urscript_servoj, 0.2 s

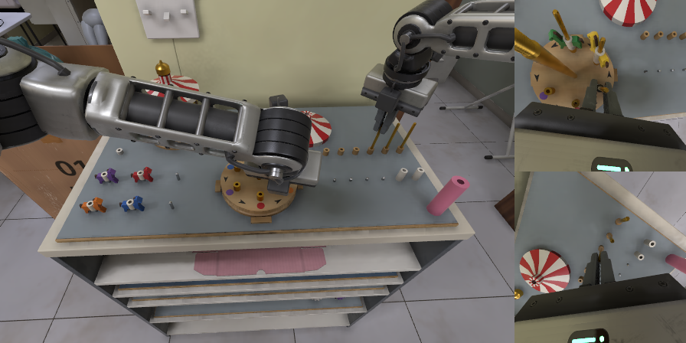R joints 102 41 -114 79 -88 75 81, 552 -286 94, 13 -12 -98, -69 -72 0, 5. L joints 88 9 -101 105 -126 77 89, 433 -60 69, 48 -12 -87, -24 -97 0, 13. Torso joints 445. Base. Head -2 48. Camera 119 -2 436, 67 -2 -74, -3 -100 0
servoj([1.7846, 0.7166, -1.9820, 1.3760, -1.5322, 1.3083, 1.4102]) # right
rq_move(245) # right
servoj([1.5304, 0.1551, -1.7596, 1.8342, -2.1920, 1.3522, 1.5535]) # left
rq_move(226) # left
set_torso([0.445])
set_base([0.000, 0.000, 0.0000])
set_head([-0.0270, 0.8382])

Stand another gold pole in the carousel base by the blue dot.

servoj([1.8198, 0.7147, -1.9664, 1.3836, -1.5150, 1.3510, 1.4111]) # right
rq_move(254) # right
servoj([1.5274, 0.1553, -1.7624, 1.8322, -2.1952, 1.3502, 1.5538]) # left
rq_move(202) # left
set_base([0.000, 0.000, 0.0002])
set_head([-0.0293, 0.8376])
